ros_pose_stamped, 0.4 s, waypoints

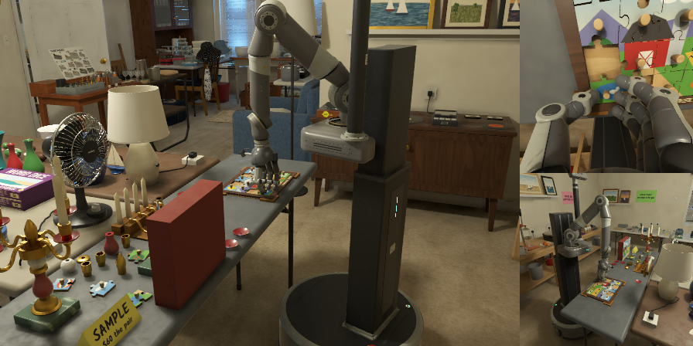R 342 132 39, -4 -4 -100, 17 -99 4, 23, tips 0 -24 176, 30 22 178, 0 22 178, -30 22 178. Base. Camera -743 1473 722, 60 -72 -34, -77 -63 -2
pose: {position: {x: 0.3423, y: 0.1319, z: 0.0390}, orientation: {x: 0.996, y: 0.083, z: -0.024, w: 0.020}}
gripper: {position: 0.0229}
thumb: {thumb_x: 0.0000, thumb_y: -0.0241, thumb_z: 0.1755}
index: {index_x: 0.0303, index_y: 0.0219, index_z: 0.1781}
middle: {middle_x: 0.0000, middle_y: 0.0221, middle_z: 0.1782}
ring: {ring_x: -0.0303, ring_y: 0.0223, ring_z: 0.1782}
base: {forward: 0.0000, left: 0.0000, turn_left: 0.000}

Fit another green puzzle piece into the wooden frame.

pose: {position: {x: 0.3695, y: 0.1451, z: 0.1812}, orientation: {x: 0.996, y: 0.083, z: -0.024, w: 0.020}}
gripper: {position: 0.0227}
thumb: {thumb_x: 0.0000, thumb_y: -0.0243, thumb_z: 0.1755}
index: {index_x: 0.0303, index_y: 0.0221, index_z: 0.1777}
middle: {middle_x: 0.0000, middle_y: 0.0217, middle_z: 0.1781}
ring: {ring_x: -0.0303, ring_y: 0.0225, ring_z: 0.1783}
